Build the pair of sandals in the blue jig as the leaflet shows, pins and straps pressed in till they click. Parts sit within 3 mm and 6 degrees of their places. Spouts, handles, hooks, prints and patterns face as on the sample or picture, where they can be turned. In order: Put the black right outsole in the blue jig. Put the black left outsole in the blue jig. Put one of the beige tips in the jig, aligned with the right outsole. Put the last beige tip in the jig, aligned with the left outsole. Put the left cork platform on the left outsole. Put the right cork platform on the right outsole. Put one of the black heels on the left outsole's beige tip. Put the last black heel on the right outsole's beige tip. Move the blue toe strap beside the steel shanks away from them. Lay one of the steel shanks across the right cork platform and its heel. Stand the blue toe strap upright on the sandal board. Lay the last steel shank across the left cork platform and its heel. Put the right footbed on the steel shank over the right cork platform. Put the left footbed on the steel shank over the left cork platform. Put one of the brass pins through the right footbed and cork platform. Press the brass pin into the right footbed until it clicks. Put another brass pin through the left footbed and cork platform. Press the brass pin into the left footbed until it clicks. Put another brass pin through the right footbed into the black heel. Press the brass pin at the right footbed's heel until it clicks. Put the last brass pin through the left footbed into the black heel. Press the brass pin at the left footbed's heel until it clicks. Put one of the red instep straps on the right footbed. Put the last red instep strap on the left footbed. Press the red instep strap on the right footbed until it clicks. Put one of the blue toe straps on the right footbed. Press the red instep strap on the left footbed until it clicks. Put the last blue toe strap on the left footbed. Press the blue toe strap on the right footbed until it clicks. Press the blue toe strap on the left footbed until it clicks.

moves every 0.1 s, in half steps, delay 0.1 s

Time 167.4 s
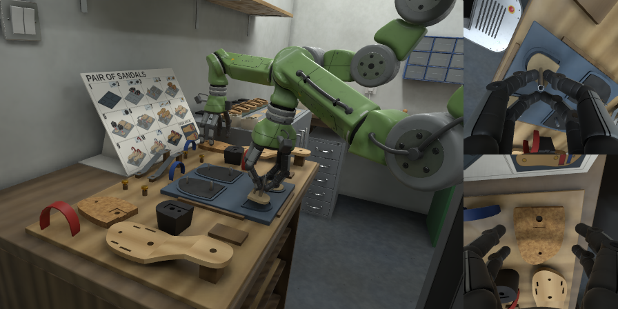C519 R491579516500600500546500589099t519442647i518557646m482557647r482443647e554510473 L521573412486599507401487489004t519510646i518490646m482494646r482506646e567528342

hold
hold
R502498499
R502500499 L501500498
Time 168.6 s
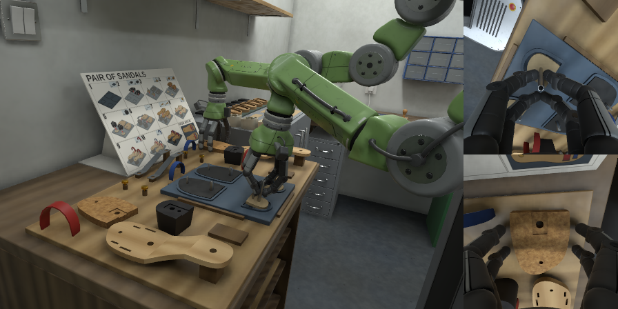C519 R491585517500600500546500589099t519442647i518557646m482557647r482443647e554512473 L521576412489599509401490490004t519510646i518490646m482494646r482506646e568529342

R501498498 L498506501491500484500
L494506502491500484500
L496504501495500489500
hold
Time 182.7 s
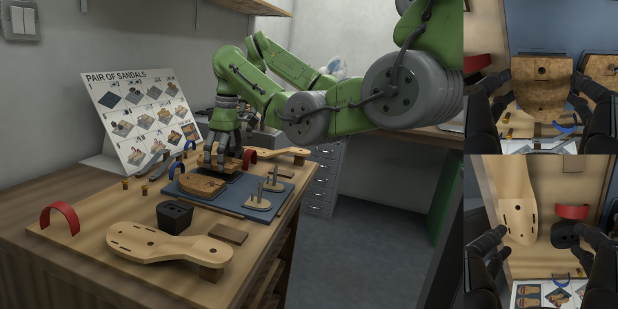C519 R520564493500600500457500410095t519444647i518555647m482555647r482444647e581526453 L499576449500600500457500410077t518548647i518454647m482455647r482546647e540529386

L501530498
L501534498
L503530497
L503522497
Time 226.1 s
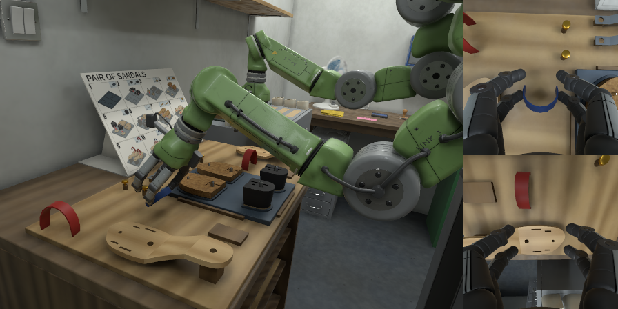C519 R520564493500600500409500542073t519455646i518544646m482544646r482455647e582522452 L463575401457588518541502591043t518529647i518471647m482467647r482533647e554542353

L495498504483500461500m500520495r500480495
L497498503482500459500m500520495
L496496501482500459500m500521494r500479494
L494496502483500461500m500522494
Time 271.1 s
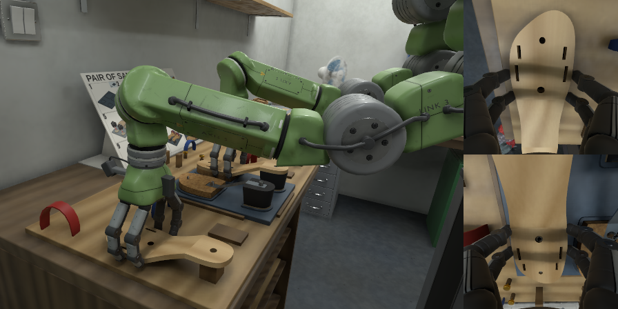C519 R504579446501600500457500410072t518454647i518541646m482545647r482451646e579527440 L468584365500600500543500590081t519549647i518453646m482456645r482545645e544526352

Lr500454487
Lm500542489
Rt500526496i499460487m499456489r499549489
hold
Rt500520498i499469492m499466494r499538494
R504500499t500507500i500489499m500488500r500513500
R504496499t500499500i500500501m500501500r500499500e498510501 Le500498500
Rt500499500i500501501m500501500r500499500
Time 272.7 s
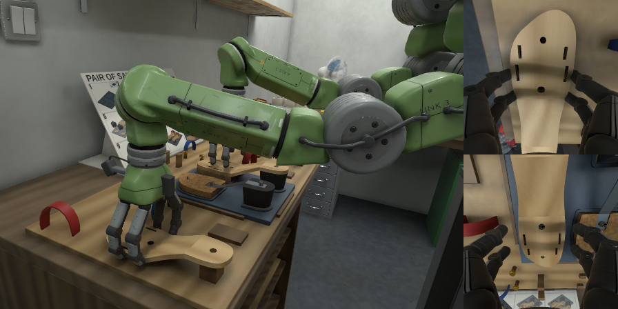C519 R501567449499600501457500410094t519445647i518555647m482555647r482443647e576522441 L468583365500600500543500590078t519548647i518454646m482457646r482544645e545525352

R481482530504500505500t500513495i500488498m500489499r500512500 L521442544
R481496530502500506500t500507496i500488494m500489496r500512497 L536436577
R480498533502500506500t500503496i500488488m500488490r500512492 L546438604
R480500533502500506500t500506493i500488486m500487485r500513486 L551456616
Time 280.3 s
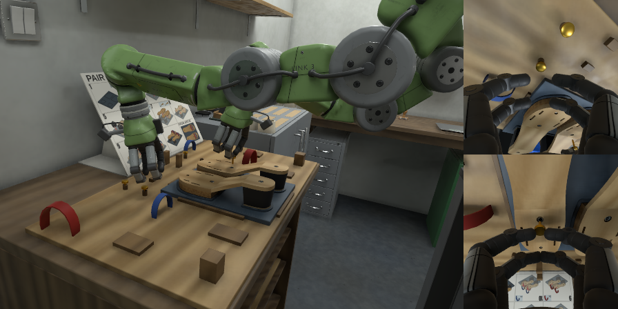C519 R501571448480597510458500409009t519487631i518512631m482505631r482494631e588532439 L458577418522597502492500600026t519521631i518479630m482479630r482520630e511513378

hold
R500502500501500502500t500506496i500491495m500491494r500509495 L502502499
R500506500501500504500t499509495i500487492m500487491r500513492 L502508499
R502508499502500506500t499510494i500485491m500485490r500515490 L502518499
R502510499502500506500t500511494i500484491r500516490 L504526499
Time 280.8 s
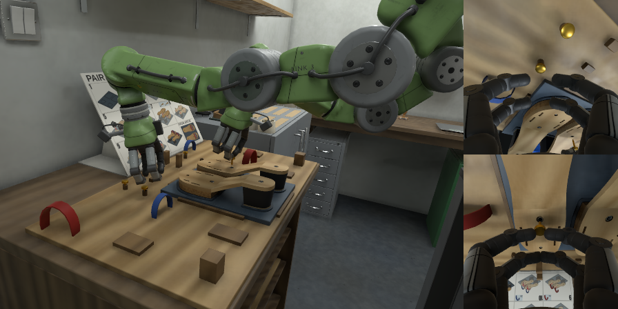C519 R500572448477597510458500409009t518487631i518512631m482505631r482494630e589533439 L458579418522597502492500600026t519521631i518479630m482479630r482520630e511513378

R502510499m500485490 L503522497
R502510499 L502512499
R502514499i500484490 L502504499
R502516499
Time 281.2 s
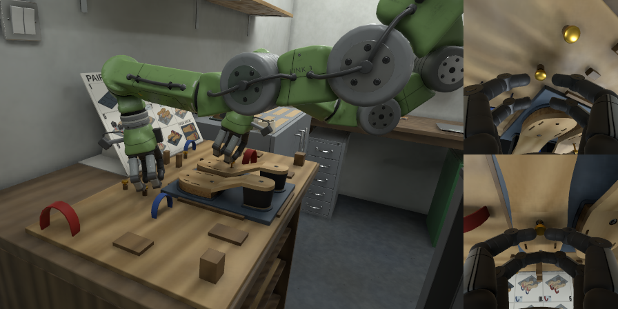C519 R500574448476596511458500409009t519488631i518513632m482505631r482494630e590534438 L458583418522597502492500600026t519521631i518479630m482479630r482520630e511515379

R502518499
R504520499
R502512499
hold
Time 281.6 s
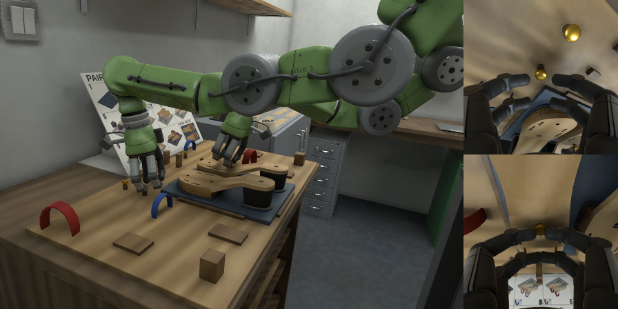C519 R500576448476596511458500409009t519488631i518513631m482505631r482494630e590535438 L458583418522598502492500600026t519521631i518479630m482479630r482520630e511515379

hold
R504504499t500505497i500491495m500492495r500508495 L499500498
R504500499t500500501i500499500m500499500r500501500
Rt500499500i500501500m500501500r500499500
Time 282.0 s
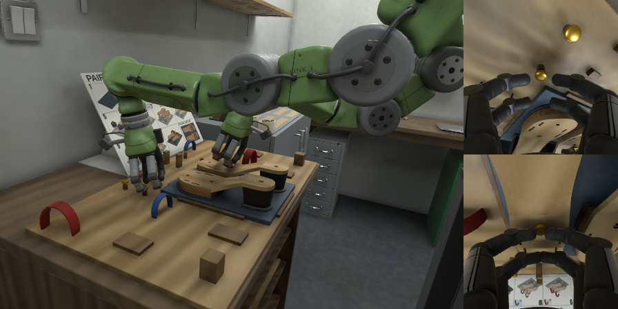C519 R500576448476597511458500409009t519487631i518513631m482505631r482494631e590535438 L458583418522597502492500600026t519521631i518479630m482479630r482520630e511515379

Rt500498500i500502500m500501500r500499500
Rt500497500i500503500m500502499r500498499
R502498499t500496500i500504500m500502499r500498499
R502494499499500498500t500494500i500506500m500510500r500490500
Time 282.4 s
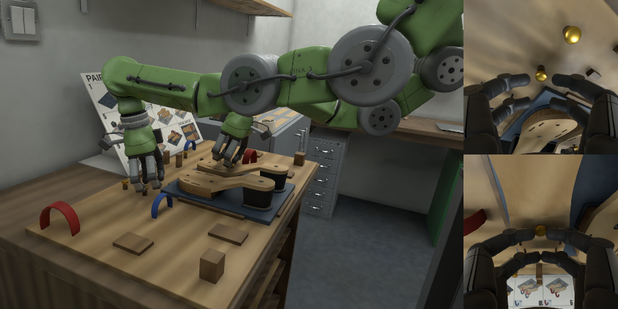C519 R500576448476596511458500409014t519485631i518515631m482507631r482492631e590535438 L458583418522597502492500600026t519521631i518479630m482479630r482520630e511515378

R500490500499500496500t499505500i500496499m500497500r500503500
R500490500496500495500t499508500i500494499m500495500
R502492501i500494500m500494500r500505500
R502496501499500498500t500506500i500495500m500496500r500505500
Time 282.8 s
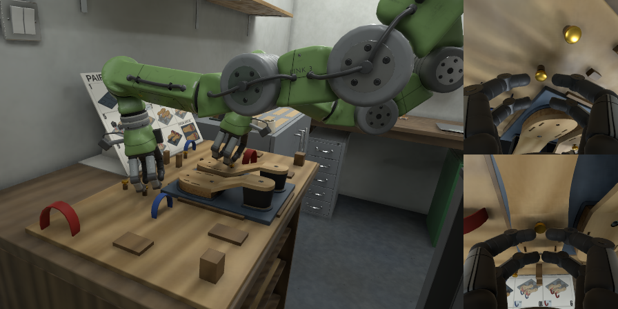C519 R500575448479597509458499409008t518489631i518513631m482507631r482492631e589534439 L458583418522597502492500600026t519521631i518479630m482479630r482520630e511515378

Rt500504500i500495500m500498499
R502500499t500504500i500494500
R501502498t500504500i500495500
R501508498t500501498i500497498m500495497r500505497
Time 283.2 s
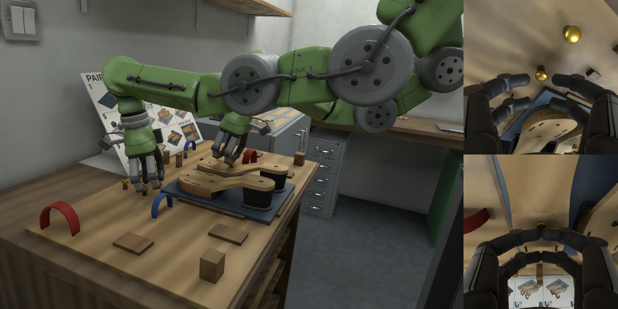C519 R500575448479597509458500409000t518494631i518508631m482507632r482493632e588534439 L458583418522597502492500600026t519521631i518479630m482479630r482520630e511515378

R502514499t500502498i500496497m500494497r500506497
R502528501t500504497i500493496m500491495r500509495
R504540501t500509495i500486492m500483489r500516489
R504540499t500513492i500480487m500477482r500523482
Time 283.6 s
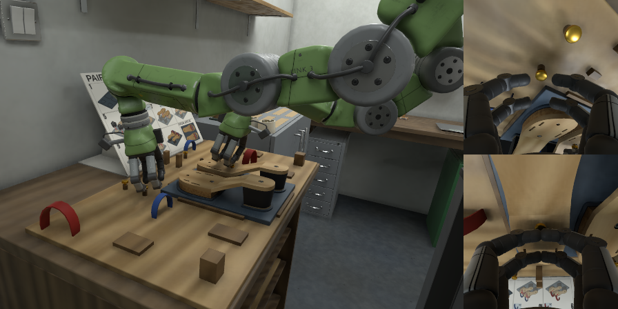C519 R500578448479597509458499409000t518495628i518506628m482506631r482495631e588535439 L458583418522598502492500600026t519521631i518479630m482479630r482520630e511515378

R506534498
R506532498r500522483
R506524498t500512495i500481490m500478483
R506512498
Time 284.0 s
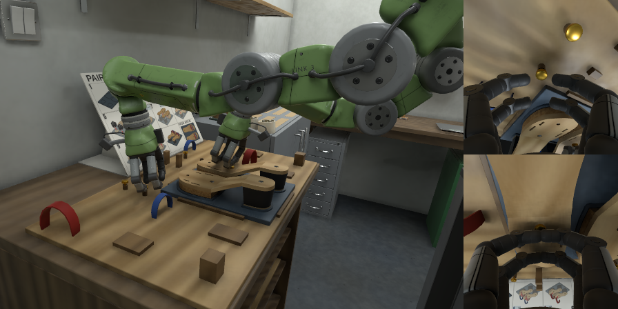C519 R500578448479597509458499409000t518495626i518506627m482505631r482495630e588535439 L459583418522598502492500600026t519521631i518479630m482479630r482520630e511515379

R506502498
R506500498i500481489
Rt500512493i500481488
hold
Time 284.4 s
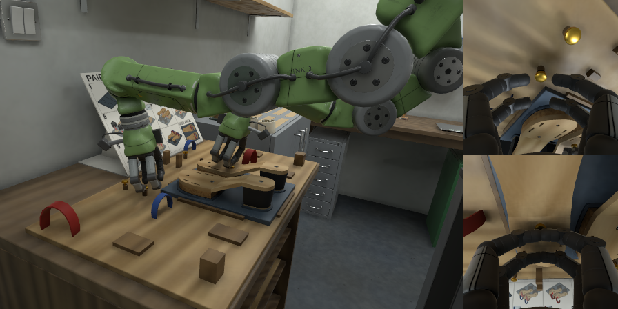C519 R500578448480597509458500409000t518496629i518506629m482505631r482495630e588535439 L458583418522597502492500600026t519521631i518479630m482479630r482520630e511515378

Ri500481487
Rr500521484 Lt500496499i500502500m500502500r500497500
R504500499t500507495i500487492m500485489r500515489 L502502499t500494499i500505500m500505500r500495500
R502494501t500501499i500495498m500495496r500505496 L502506499
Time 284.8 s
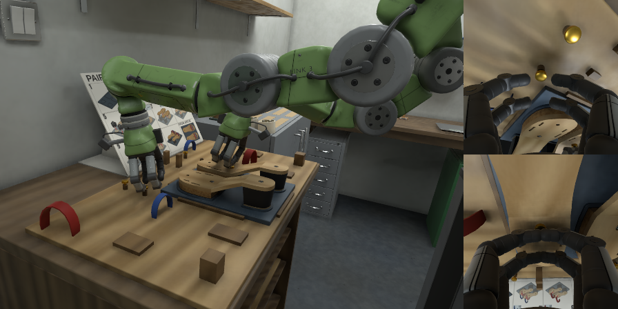C519 R500578448479597509458500409000t518496629i518506629m482505631r482495630e588535439 L458583418522597502492500600022t519518630i518480630m482481630r482519631e511515378

R497484505500496500500t500491502i500507502m500508500r500492500 Lt500497500i500505500m500505500r500495500
R487476514499488498500t500485502i500514502m500515500r500485501 Lt500498500i500505500m500505500r500495500
R466480534499468498500t500486501i500515501m500515500r500485500 Li500505500m500505500r500495500
R443490557501450496500 Lt500497500i500505500m500505500r500495500
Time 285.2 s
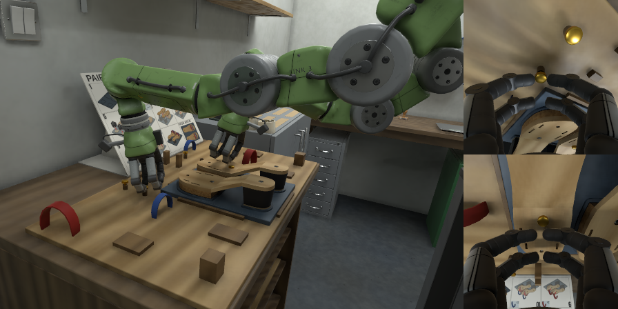C519 R498574450480598508464500407012t518485631i518513631m482514631r482487631e586533439 L458584418522597502492500600013t519515630i518486630m482486630r482514631e511515379

R422496578501434498500i500505500r500495500 Lt500497500i500505500m500505500r500495500
R411498589499424498500 Lt500501500i500499500m500505500r500495500
R408498592500420500500e396442560 Lm500505500r500495500e498500501
R411498589499422504500 Lm500505500r500495500
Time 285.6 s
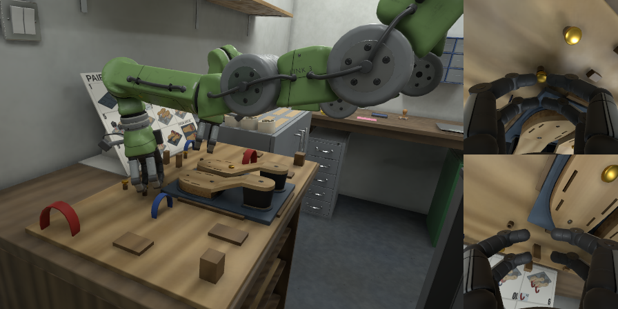C519 R478574469482598496520499402026t518479631i518521631m482521631r482479631e564524450 L458584418522598502492500600012t519515631i518487631m482492630r482507631e511515378

R424502577500432506500 Lt500498499i500503499m500501499r500499499
R442510560500448508500 Lt500495498i500507497m500503497r500496497
R466514534502468506500 L503494497i500508497m500505496r500495496
R487512514501486504500 L505488496t500495499i500508497
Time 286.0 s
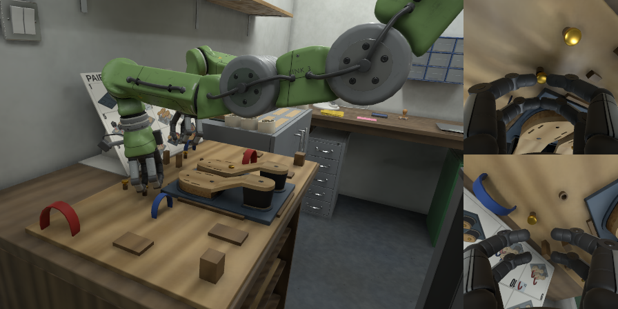C519 R465576481482598487556499417026t518479631i518521631m482521631r482479631e549514460 L458584418522598502492500600010t519514630i518488630m482493630r482506630e511515378

R499506502 L505466496502498499500
L510440499500496500500t499495498
L530426504500484500500
L556430507498468501500
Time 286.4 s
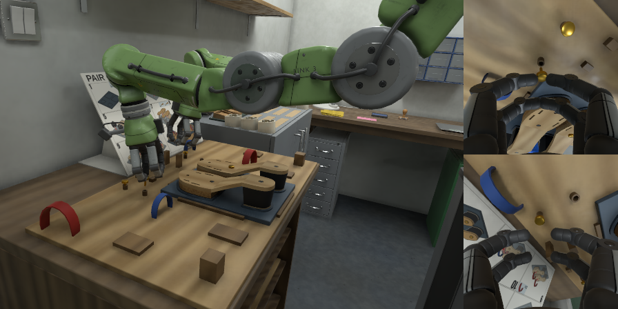C519 R465577482481597487557500418026t518479631i518521631m482521631r482479631e548513461 L459575418522598503489499599009t518514631i518488631m482494629r482506630e512514378

L589454513498450501500
L615480518498436501500
L626504519499428498500
L621512518501430498500
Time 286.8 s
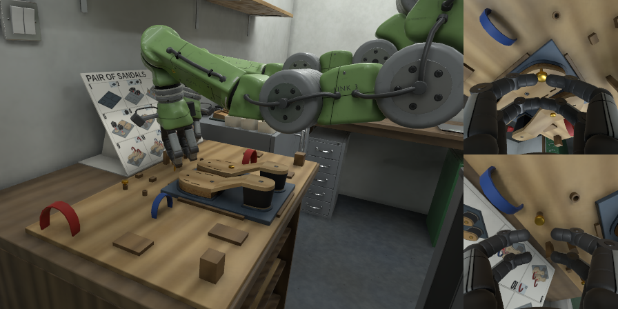C519 R465577482481597487557500418026t518479631i518521631m482521631r482479631e548514461 L482568423517598512446499584009t518514631i518488631m482494629r482506630e533523371

R502500499 L595516513501446496500
L565516509501464496500
L533512505501480496500
L513506503
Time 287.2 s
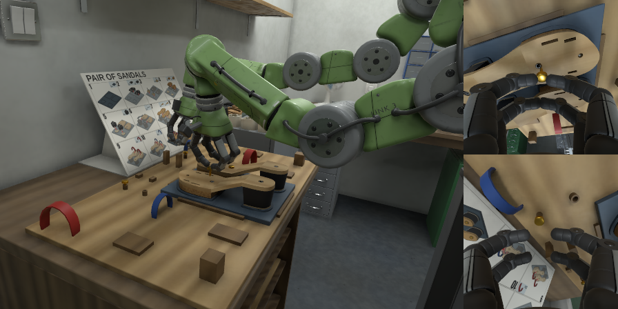C519 R465577482481597487557500418026t518479631i518521631m482521631r482479631e548514461 L496570425514598517425499566009t518514631i518488631m482494629r482506630e543530366

hold
hold
hold
hold
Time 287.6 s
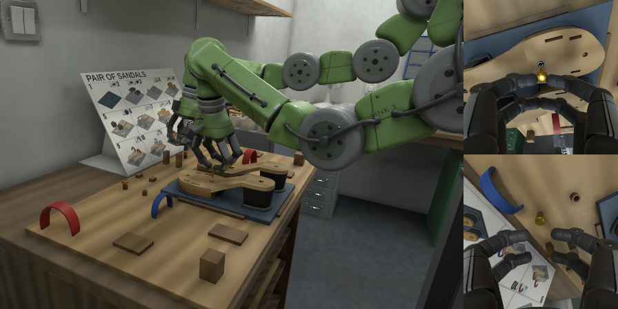C519 R465577482481597487557500418026t518479631i518521631m482521631r482479631e548514461 L496571425515597517424500565009t518514631i518488631m482494629r482506630e544531366

hold
R502502499 L501504498504500501500t501492495i499510495m500508496r500492495
R502508499 L501508498507500502500t501489493i499514492m500512493r500488492
R502518499 L503512495509500502500i499514492
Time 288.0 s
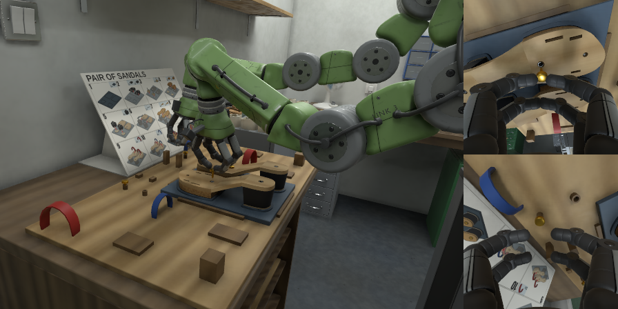C519 R465578482481597487557500418026t518479631i518521631m482521631r482479631e548514461 L496572425514597520424498565009t519513631i518488631m482494629r482506630e544532365

R502526499502500499500 L505510496509500502500t500489493i499516491m500513492r500486492
R502522499 L503512497506500500500i499517490
R501512498 L501510498i499517490
R501504498 L499514498
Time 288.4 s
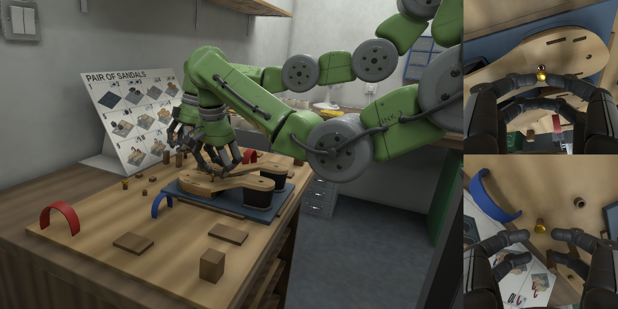C519 R465583482482598488557501418026t518479631i518521631m482521631r482479631e548515461 L496574425513596524424495565009t519513631i518488632m482494629r482505630e546535363

L502520499
L502522499
L502520499
L501516498500500500500
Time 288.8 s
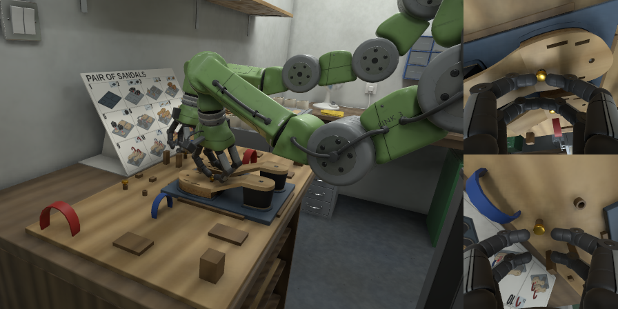C519 R465583482481598488557501418026t518479631i518521631m482521631r482479631e548515461 L496576425513596524424494565009t519513631i518488631m482494629r482505630e546536363

Li499516491
hold
Li499516492
hold
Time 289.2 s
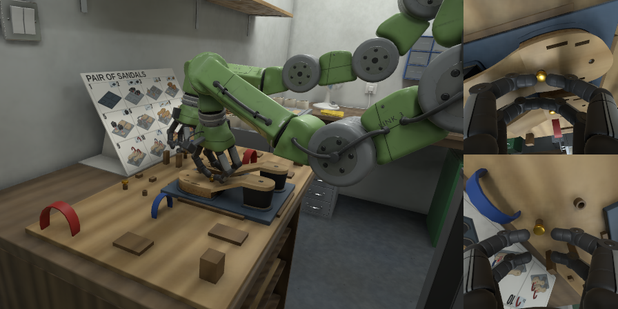C519 R465583482481598488557501418026t518479631i518521631m482521631r482479631e548515461 L496576425512596524424494564010t519513631i518488630m482494629r482505630e546536363

hold
hold
R499498498
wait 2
R500500500 Li499516493
hold
L503508497t500494497i499508497m500507496r500493496
L503504497t500501500i500501500m500501500r500499500
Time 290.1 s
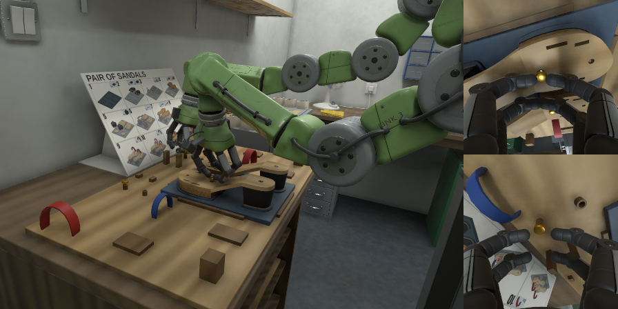C519 R465583482482598488557501418026t518479631i518521631m482521631r482479631e548515461 L496576425512596524424494564010t519513631i518488630m482494629r482505630e546536363

L504500499i500499500m500499500r500501500
Lt500502500i500498500m500499500r500501500
Lt500503500i500497500m500498499r500502499
Lt500504500i500496500m500498499r500502499
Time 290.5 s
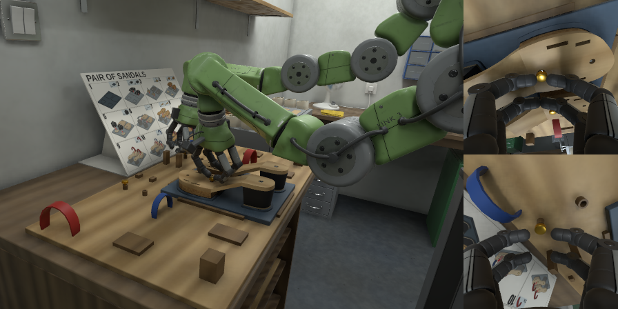C519 R464583482482598488557501418026t518479631i518521631m482521631r482479631e548515461 L496577425513596524424494565013t519515631i518486630m482492630r482507630e546536363

L501496498496500499500t500504500i500495500m500491500r500510500
L500492500491500498500t500501500i500497501m500491501
L499488502491500498500t500492500i500504501m500503501r500496501
L501490502491500498500i500504501m500504501r500496501
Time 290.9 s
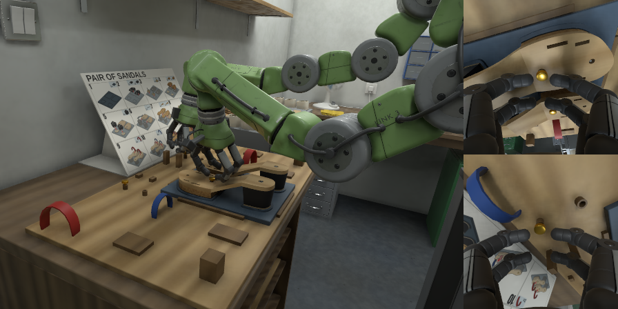C519 R464583482482598488557501418026t518479631i518521631m482521631r482479631e548515461 L496575425514597520424498565018t519517631i518483631m482485630r482514630e545534364

Li500505500r500495500
Lt500495500i500506500m500505500r500494500
Lm500505500
L501500498t500497500i500505500m500505500r500495500
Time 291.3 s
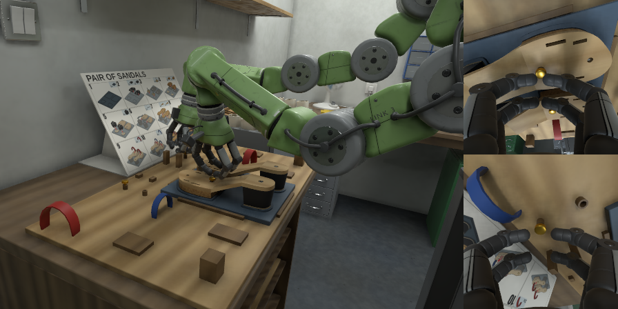C519 R464583482482598488557501418026t518479631i518521631m482521631r482479631e548515461 L496575425514597517424500565004t519509631i518489631m482492631r482508631e544533365

L501504498t500496500i500506500
L502510499t500499499i500503498m500504498r500496497
L502520499t500495496i500510494m500511493r500488493
L502536499t499490492i500517488m500519487r500481487
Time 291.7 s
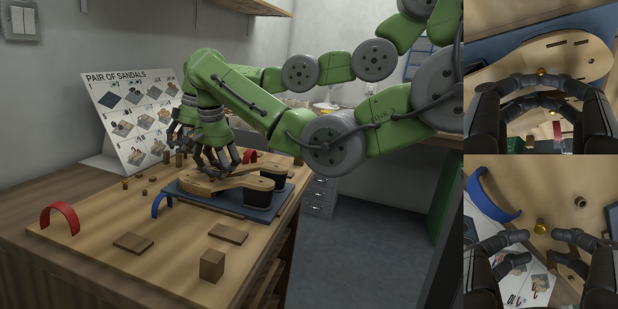C519 R464583482482598488557501418026t518479631i518521631m482521631r482479631e548515461 L496576425514597517424500565000t519506630i518493630m482493631r482506631e544533365

L503540497t500487492i500520487m500523483r500477483
L503538497t500488494
L504530499t500489495
L504526499i500520490
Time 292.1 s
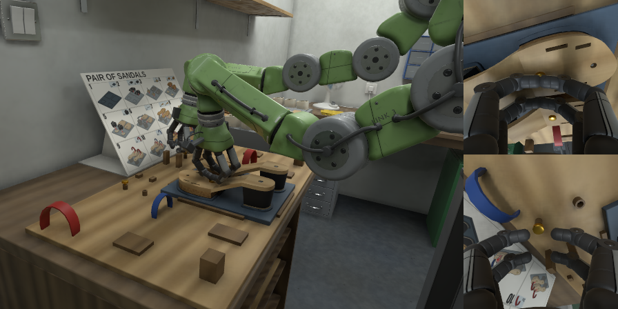C519 R465583482481598488557501418026t518479631i518521631m482521631r482479631e547515461 L496578425513598517424498564000t519504626i518493626m482495631r482505631e544535365

L503518497499500496500
L503504497
L504498499
L504500499
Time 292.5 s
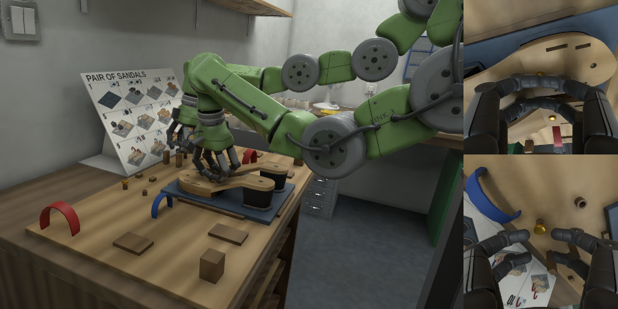C519 R464583482482598488557501418026t518479631i518521631m482521631r482479631e547515461 L496578425513598516423500564000t518504628i518494628m482495631r482505631e544534366

Lt500489493
hold
Li500519487
R502502499t500506500i500495500m500495500r500505500 L504502499t500490493i500517489m500519486r500481485
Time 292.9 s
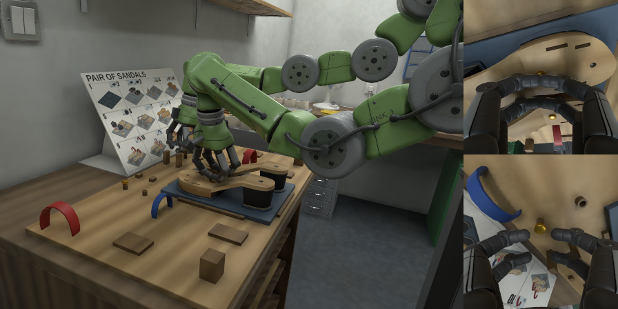C519 R464583482481598488557501418026t518479631i518521631m482521631r482479631e548515461 L496578425514598517424500564000t519504628i518495629m482495631r482505631e544534365

R502504501 L504498499t500498498i500507496m500508493r500492493
R502504501i500495500m500495500r500505500 L499490498500498500500t500504501i500498500m500498498r500502498
Rt500503500i500495500m500495500r500505500 L491480498500494500500t500513502i500488502m500488500r500513500
Ri500495500m500495500r500505500 L467478501500482500500t500515503i500485502m500485501r500515501
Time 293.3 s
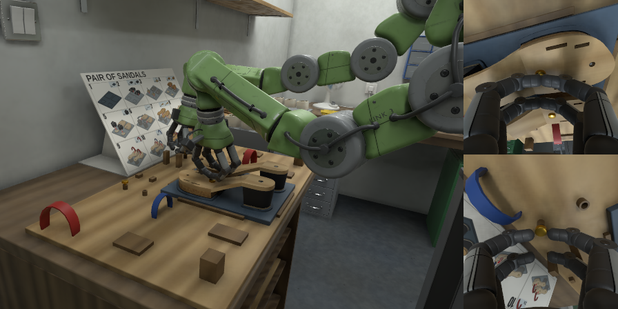C519 R464584482482598488557501418014t518485631i518516631m482516631r482484631e548515461 L495576425514598517422500563001t519509630i518492629m482492629r482508630e544533366

R502498499t500502500i500495500m500495500r500505500 L435484504498466501500t500512501
Rt500503500i500495500m500495500r500505500 L407492508497450503500
Rt500499500i500500499m500495500r500505500 L386496507497438503500i500497500r500503500
Rm500495500r500505500 L374498508499432502500
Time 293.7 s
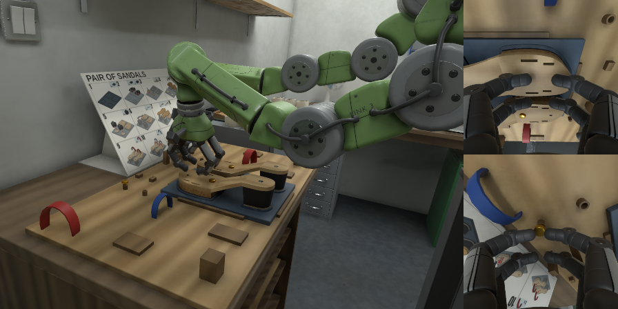C519 R464584482481598488557501418010t518486631i518513631m482510631r482490631e548515461 L477574426507598518406501534025t519521631i518480631m482480631r482520631e533531371

Ri500500499m500495500r500505500 L370498510501430502500
Rt500501500i500499500m500499500r500501500 L374498508503432503500
Rt500503499i500496499m500498498r500503498 L379496507505434505500
Rt500505498i500494498m500496497r500504497 L398504506505444505500
